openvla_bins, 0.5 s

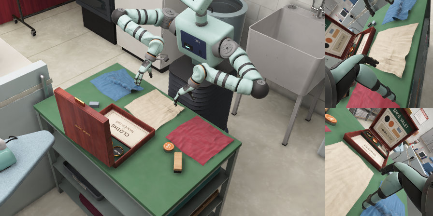R -96 -150 1902, -4 74 67, -71 46 -54, 81, tips 13 -10 103, 18 89 104, 3 90 105. L 117 -37 1858, 10 73 68, 96 -24 13, 81, tips 13 11 103, 18 -89 104, 4 -89 105. Base. Camera 2100, 4 -74 -67

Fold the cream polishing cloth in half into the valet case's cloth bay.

128 132 132 128 128 128 255 128 128 128 128 128 128 128 128 128 91 123 101 124 67 93 255 128 128 128 128 128 128 128 128 128 128 128 128
